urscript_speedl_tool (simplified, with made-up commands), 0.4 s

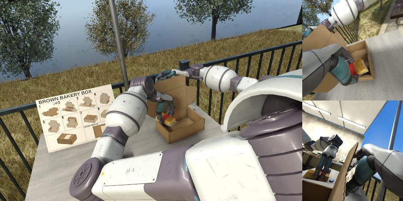R 42 497 1002, -66 56 -49, -57 -81 -16, 119, tips 21 -14 152, 30 129 154, 6 130 154. L 19 581 837, 0 100 -2, -69 -1 -72, 47, tips 22 -24 153, 30 -90 154, 6 -91 154. Base. Camera 722, -5 49 87, 99 10 0

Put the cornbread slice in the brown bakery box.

right: speedl(in_tool([0.000, 0.000, 0.000, 0.00, 0.00, 0.00]), a=5)
right: rq_move(0)
right: set_thumb([0.000, 0.000, 0.000])
right: set_index([0.000, 0.000, 0.000])
right: set_middle([0.000, 0.000, 0.000])
left: speedl(in_tool([0.025, -0.181, 0.021, 0.01, 0.01, 0.68]), a=5)
left: rq_move(186)
left: set_thumb([0.000, 0.000, 0.000])
left: set_index([0.000, 0.000, 0.000])
left: set_middle([0.000, 0.000, 0.000])
set_base([0.000, 0.000, 0.000])
